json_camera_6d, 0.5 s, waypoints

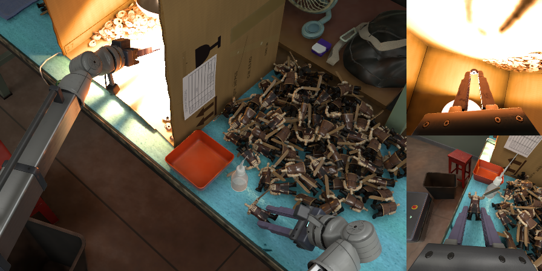R 143 182 1078, -62 -5 78, 52 -77 36, 29. L -139 -243 1322, 58 -34 74, -81 -22 54, 18. Camera 1045, -1 -57 -82
{"right": {"position": [0.143, 0.182, 1.078], "rotation": [-0.585, -0.634, -0.505, 0.525, -0.771, 0.360], "gripper": 0.029}, "left": {"position": [-0.139, -0.243, 1.322], "rotation": [0.020, 0.915, 0.403, -0.815, -0.219, 0.537], "gripper": 0.018}}

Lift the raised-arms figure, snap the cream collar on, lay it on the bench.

{"right": {"position": [0.118, 0.122, 1.028], "rotation": [-0.661, -0.246, -0.709, 0.504, -0.846, -0.175], "gripper": 0.000}, "left": {"position": [-0.139, -0.243, 1.322], "rotation": [0.019, 0.916, 0.402, -0.815, -0.218, 0.536], "gripper": 0.000}}
